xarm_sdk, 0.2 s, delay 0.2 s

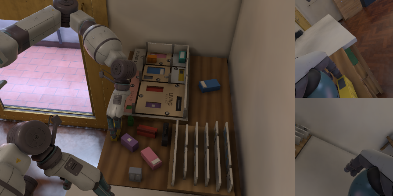R 651 -74 250, 0 -1 -100, 100 -5 0, 119, tips 21 -14 152, 30 130 154, 6 130 155. L 538 353 37, 1 0 -100, -18 98 0, 64, tips 21 0 154, 21 -114 155, 9 -54 88. Base. Camera 947 -425 1042, -23 68 -70, 95 33 0
right.set_servo_cartesian([651.1, -74.2, 249.8, 179.7, 0.3, 87.0])
right.set_gripper_position(850)
right.move_thumb(21.3, -13.5, 151.9)
right.move_index(29.9, 129.6, 153.6)
right.move_middle(5.7, 130.2, 154.5)
left.set_servo_cartesian([538.4, 352.6, 37.0, 179.8, 0.5, -169.6])
left.set_gripper_position(457)
left.move_thumb(21.2, 0.4, 153.8)
left.move_index(21.1, -114.0, 155.2)
left.move_middle(8.9, -54.0, 87.6)
base.move(0.0, 0.0, 0.0)

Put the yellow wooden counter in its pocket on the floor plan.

right.set_servo_cartesian([651.2, -74.2, 249.8, 179.7, 0.3, 87.0])
left.set_servo_cartesian([540.2, 355.4, 85.9, 179.8, 0.5, -168.6])
left.set_gripper_position(351)
left.move_thumb(22.4, -21.4, 154.8)
left.move_index(22.7, -92.1, 155.2)
left.move_middle(8.9, -53.8, 82.2)
base.move(-0.1, 0.1, 0.0)
